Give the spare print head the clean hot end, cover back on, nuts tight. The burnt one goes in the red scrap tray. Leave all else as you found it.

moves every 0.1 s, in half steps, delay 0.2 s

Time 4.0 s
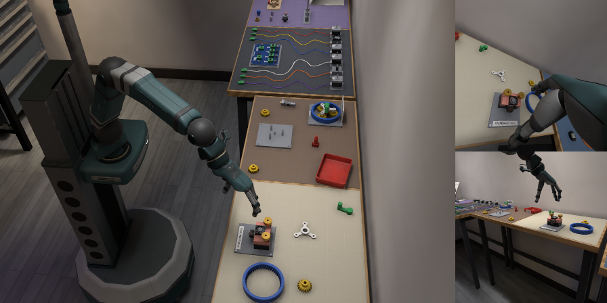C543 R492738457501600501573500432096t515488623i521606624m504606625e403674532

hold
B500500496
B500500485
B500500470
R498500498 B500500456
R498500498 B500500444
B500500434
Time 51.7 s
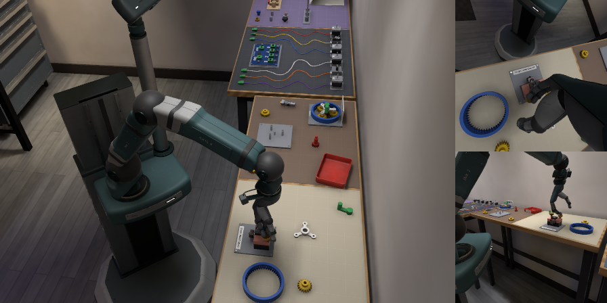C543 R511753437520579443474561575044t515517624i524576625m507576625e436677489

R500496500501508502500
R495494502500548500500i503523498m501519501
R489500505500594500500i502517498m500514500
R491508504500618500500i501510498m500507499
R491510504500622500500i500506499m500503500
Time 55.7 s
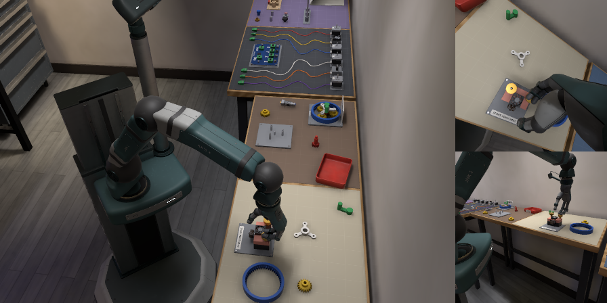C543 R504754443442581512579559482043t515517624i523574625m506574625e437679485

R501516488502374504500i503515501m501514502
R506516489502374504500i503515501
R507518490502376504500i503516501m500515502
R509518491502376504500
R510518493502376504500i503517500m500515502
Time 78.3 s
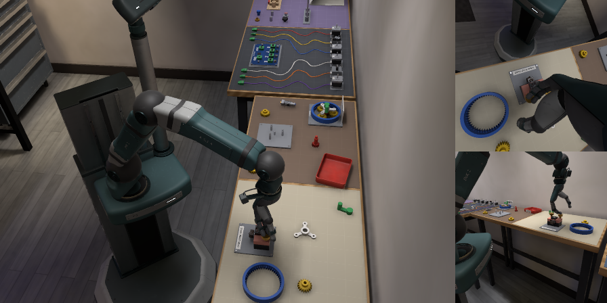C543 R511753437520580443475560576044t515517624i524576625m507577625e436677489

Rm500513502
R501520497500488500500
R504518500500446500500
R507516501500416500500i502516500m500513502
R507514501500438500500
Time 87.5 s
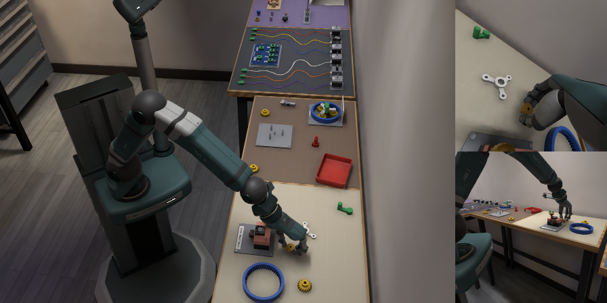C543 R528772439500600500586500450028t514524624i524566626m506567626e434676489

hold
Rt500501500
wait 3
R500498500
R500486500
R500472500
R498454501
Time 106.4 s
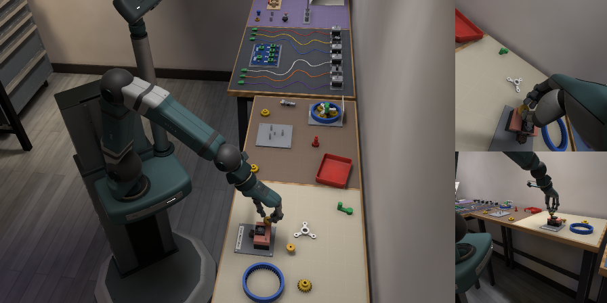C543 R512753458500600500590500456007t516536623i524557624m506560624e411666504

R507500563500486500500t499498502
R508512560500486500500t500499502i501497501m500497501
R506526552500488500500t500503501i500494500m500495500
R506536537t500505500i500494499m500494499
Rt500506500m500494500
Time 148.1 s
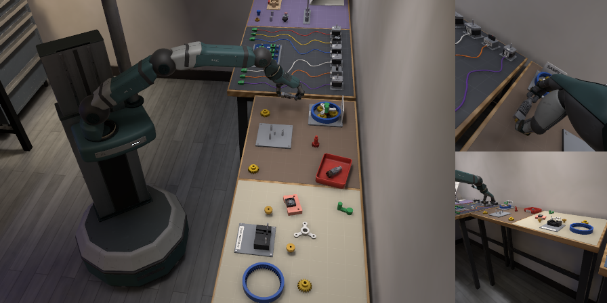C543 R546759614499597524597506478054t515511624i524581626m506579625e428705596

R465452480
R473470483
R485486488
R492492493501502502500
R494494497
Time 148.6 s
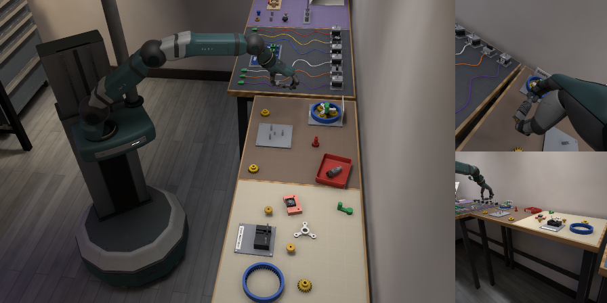C543 R539747611500597523597505477054t515511624i524581626m506579625e421695595

R496496497500500500500
hold
R499498498
hold
hold
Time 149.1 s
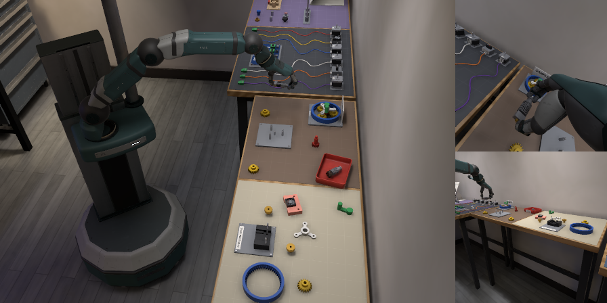C543 R538746610500597523597506476054t515511624i524581626m506579625e421694594

hold
B502500500
B510500501
B521500502
B532500503
B541500504
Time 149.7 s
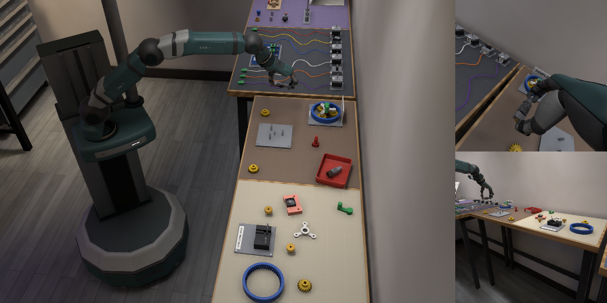C543 R539746608500597523597506476054t515511624i524581626m506579625e422694591

B549500505
B556500506
B562501507
B566501507
B568500505
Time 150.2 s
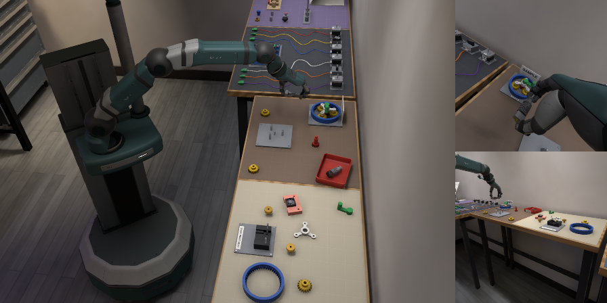C543 R551746586499597523597506478054t515511624i524581626m506579625e434694568

B569500504
B567501507
B563501507
B558500505
B551500503
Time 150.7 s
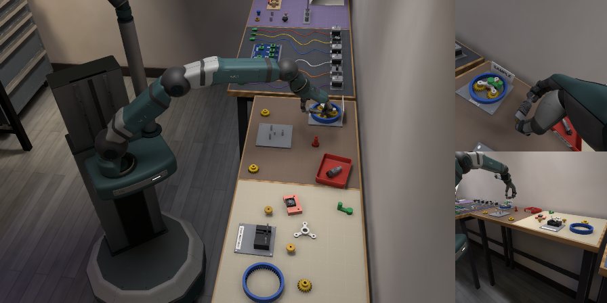C543 R567746559499597523598506481054t515511624i524581626m506579625e451694538

B544500504
B534500504
B523500503
B512500502
hold
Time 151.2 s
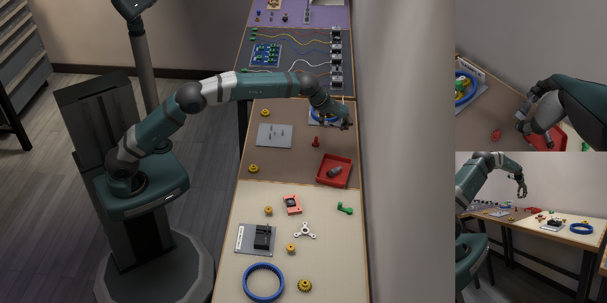C543 R577746542498597523598506482054t515511624i524581626m506579625e461694520

hold
hold
hold
R491500489498500501500
R480500476496498500500
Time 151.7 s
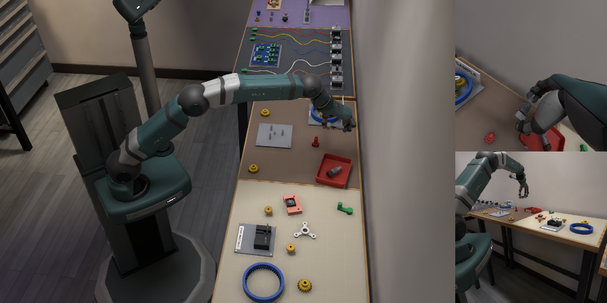C543 R578746542498597523598506482054t515511624i524581626m506579625e461694519

R465502457493496499500
R451502441491494500500
R440502426487494501500
R434504418486494502500
R433504414486494502500
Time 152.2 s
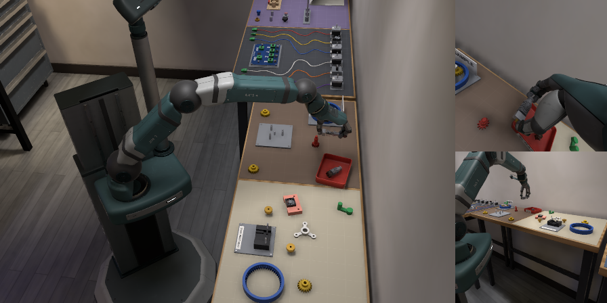C543 R567747529498599516599505485054t515511624i524581626m506579625e452684515

R432504412486494502500
R432504412486494502500
R432506412486496504500
R434506411486496504500
R434506411486496504500
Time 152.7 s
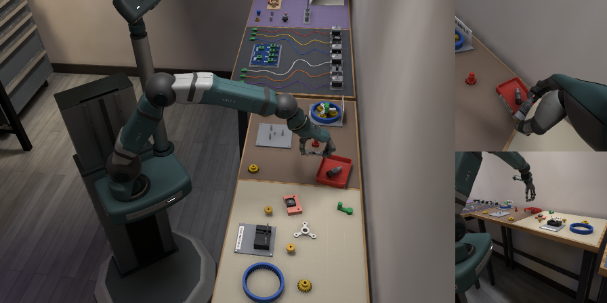C543 R549748506496600504599504490054t515511624i524581626m506579625e436674508

R433504410486498504500
R431504411487498506500
R433506410487498506500
R433506410487500506500
R433506410487500506500
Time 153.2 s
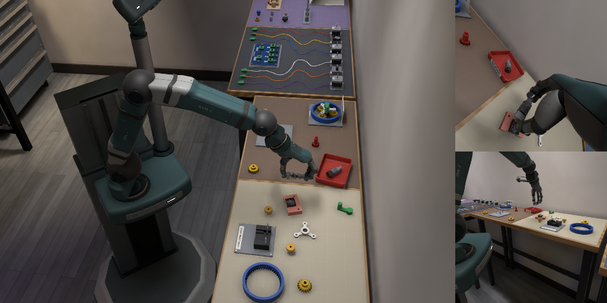C543 R533750485493599493599506491054t515511624i524581626m506579625e424669505

R431506411487500506500
R434506411488502508500
R437504414490502507500
R444506424490502507500
R455508439492502506500
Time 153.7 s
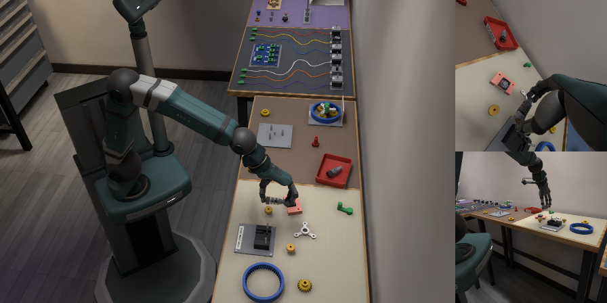C543 R514752460487597481599511489054t515511624i524581626m506579625e415667503

R466520454
R475530463495502502500
R484532479
R493526490
R498516496
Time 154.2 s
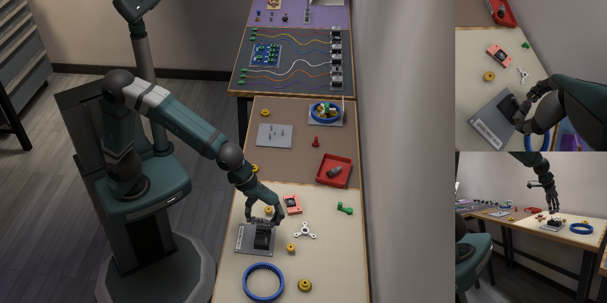C543 R506757450485596477598513488054t515511624i524581626m506579625e414667501

R499510498
R500506500
hold
hold
R500500500
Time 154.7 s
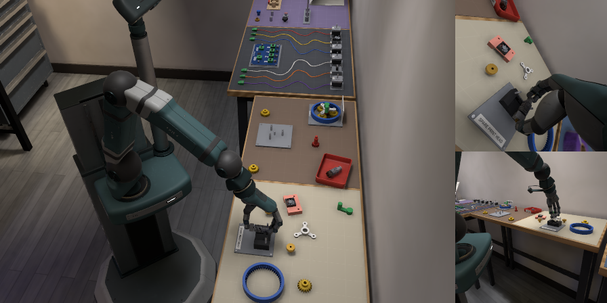C543 R505760449484596476598513488054t515511624i524581626m506579625e415667501

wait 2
R500510500
R500518500500498500500
R500522500497498499500
R501522502
R499518503
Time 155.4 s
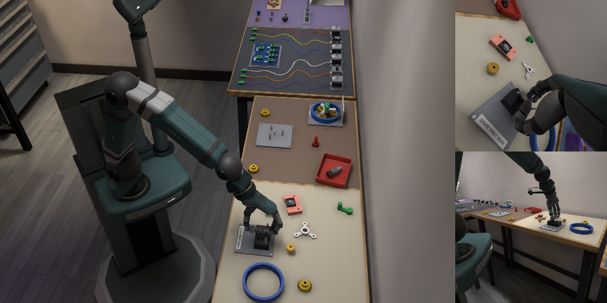C543 R506764449485596475599512488054t515511624i524581626m506579625e416668500

R500514500
R500512500
R500512500
R500508500
R500504500
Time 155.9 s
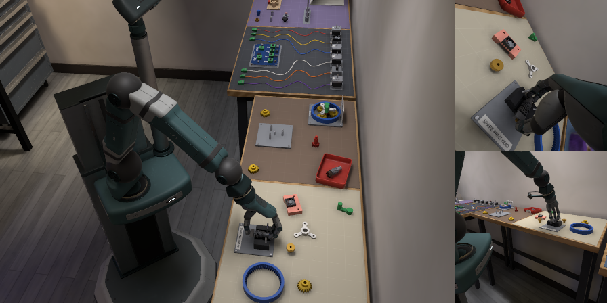C543 R506768449485596475599512488054t515511624i524581626m506579625e418668499

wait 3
Rt500503500i500498500m500499500
Rt500501500i500501500m500500501
Rt500498500i500502500m500502500
Rt500496500i500504500m500504500
Rt500492500i500508500m500510500
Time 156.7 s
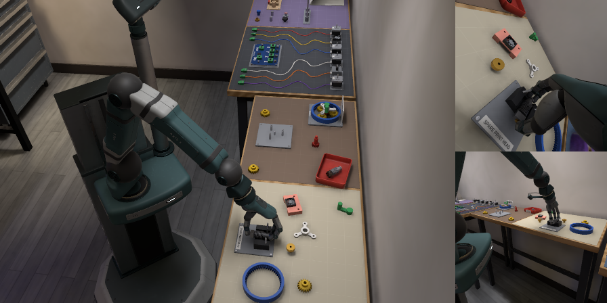C543 R506768449485596475599512488057t515510624i524582626m506580625e418668499

Rt500494500
Rt500497500i500504500m500506500
hold
hold
hold
R500488500t501506500i500497500m500495500
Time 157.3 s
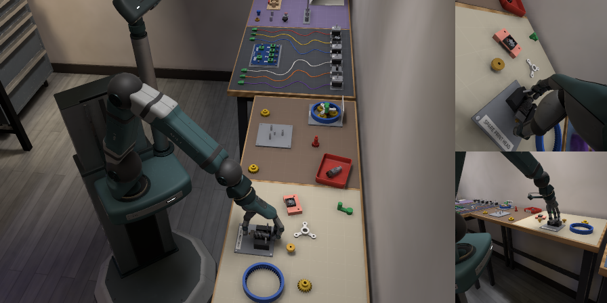C543 R506768449485596475599512488071t515504624i524589626m506590625e418668499

R500474500
R501462502500500500500i500497500m500495500
R502458505500498500500i500496500m500497500
R511466515500496500500t500502500i499500500m500499500
R520478526500494500500t500507500i499498500m500497500
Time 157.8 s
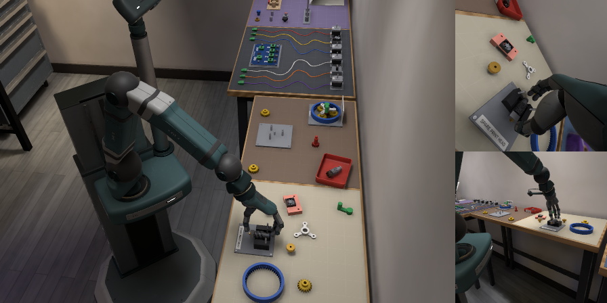C543 R506761450485596475599512489061t515509624i524586626m506584625e415667501

R531490539502492499500t500502500i499500500m500499500
R540496550503488501500t500499500i500498500
R551500565503484501500m500501500
R561500578503482501500
R565500585502482499500
